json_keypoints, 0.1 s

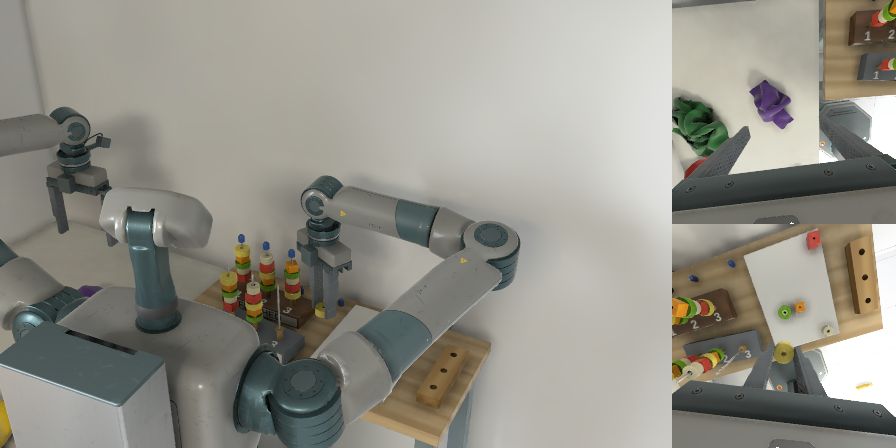R 495 -72 160, 0 0 -100, -50 -87 0, 36. L 446 495 229, 0 0 -100, 0 -100 0, 128. Base. Camera -693 -616 1090, 80 35 -49, 40 -91 1
{"right": {"points": [494.5, -71.4, 280.2, 508.8, -47.8, 160.2, 481.1, -95.9, 160.3]}, "left": {"points": [446.7, 495.1, 348.8, 446.5, 421.0, 228.9, 446.4, 569.0, 228.8]}, "base": [0.0, 0.0, 0.000]}

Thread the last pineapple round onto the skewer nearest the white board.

{"right": {"points": [501.7, -10.8, 311.4, 519.1, 9.1, 191.3, 484.7, -32.0, 191.5]}, "left": {"points": [446.8, 495.1, 349.0, 446.5, 420.9, 229.1, 446.3, 568.9, 228.9]}, "base": [0.0, 0.1, 0.000]}
